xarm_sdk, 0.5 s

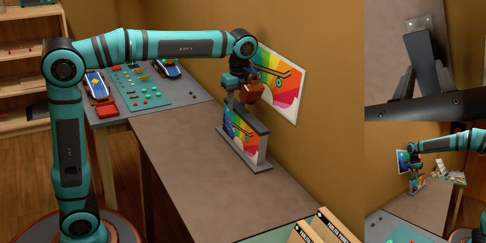R 628 -168 146, 0 0 -100, 98 -17 0, 36. Camera -141 -1042 801, 45 72 -53, 85 -53 0
arm.set_servo_cartesian([628.0, -168.1, 145.8, -179.8, 0.0, 79.9])
arm.set_gripper_position(274)

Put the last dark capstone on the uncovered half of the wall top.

arm.set_servo_cartesian([627.3, -167.9, 156.8, -180.2, 0.1, 79.9])
arm.set_gripper_position(429)
